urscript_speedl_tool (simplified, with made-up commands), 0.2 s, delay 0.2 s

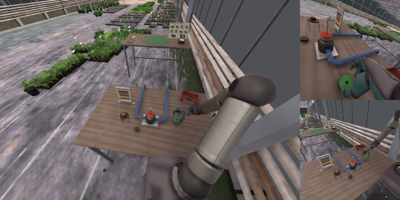R 221 705 437, -24 96 -15, -54 -1 84, 42, tips 15 8 125, 15 86 125, 6 43 75, -10 40 66, -21 39 59. Base. Camera 778, 0 75 66, 100 0 0

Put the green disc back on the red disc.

speedl(in_tool([0.002, 0.001, 0.002, 0.00, 0.00, 0.00]), a=5)
rq_move(143)
set_thumb([0.000, 0.000, 0.000])
set_index([0.000, 0.000, 0.000])
set_middle([0.000, 0.000, 0.000])
set_ring([0.000, 0.000, 0.000])
set_little([0.000, 0.000, 0.000])
set_base([0.000, 0.000, 0.00])
